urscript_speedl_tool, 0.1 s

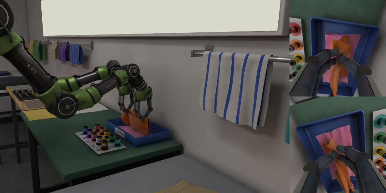R -6 374 1250, 0 100 0, -91 0 -41, 0, tips 0 -5 146, 12 5 147, -12 4 147. L -94 374 1386, 0 100 0, 82 0 57, 0, tips 0 6 146, 12 -5 147, -12 -6 148. Base. Camera 487, 0 21 98, 100 0 0

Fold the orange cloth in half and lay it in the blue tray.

speedl(in_tool([0.001, 0.003, -0.084, 0.00, 0.00, 0.00]), a=5) # right
rq_move(254) # right
set_thumb([0.000, 0.000, 0.000]) # right
set_index([0.000, 0.000, 0.000]) # right
set_middle([0.000, 0.000, 0.000]) # right
speedl(in_tool([0.001, -0.001, -0.087, 0.00, 0.00, 0.00]), a=5) # left
rq_move(255) # left
set_thumb([0.000, 0.000, 0.000]) # left
set_index([0.000, 0.000, 0.000]) # left
set_middle([0.000, 0.000, 0.000]) # left
set_base([0.000, 0.000, 0.00])
